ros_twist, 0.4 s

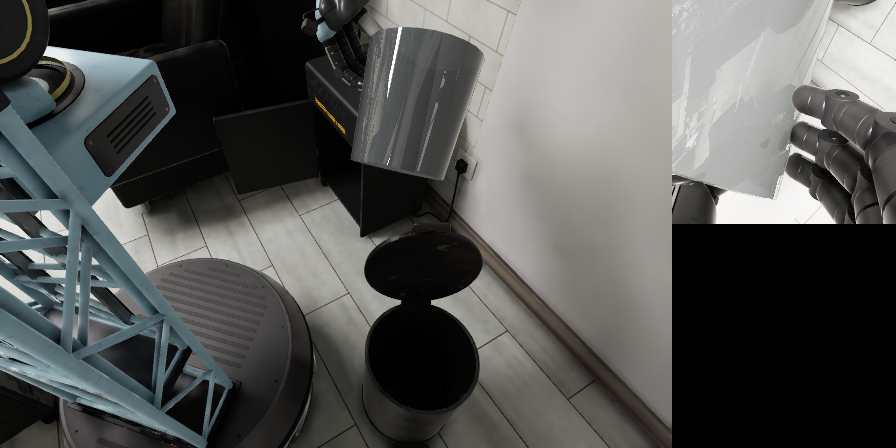R 505 -341 771, -25 -64 -72, 28 67 -69, 0, tips 0 -9 173, 30 14 177, 0 14 177, -30 12 177. Camera -209 -479 1196, 59 20 -78, 28 -96 -3

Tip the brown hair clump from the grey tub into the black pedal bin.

twist: {linear: {x: -0.117, y: -0.200, z: 0.063}, angular: {x: 0.03, y: 0.37, z: 0.05}}
gripper: {position: 0.000}
thumb: {thumb_x: 0.000, thumb_y: 0.000, thumb_z: 0.000}
index: {index_x: 0.000, index_y: -0.002, index_z: -0.003}
middle: {middle_x: 0.000, middle_y: 0.000, middle_z: 0.000}
ring: {ring_x: 0.000, ring_y: 0.003, ring_z: 0.001}
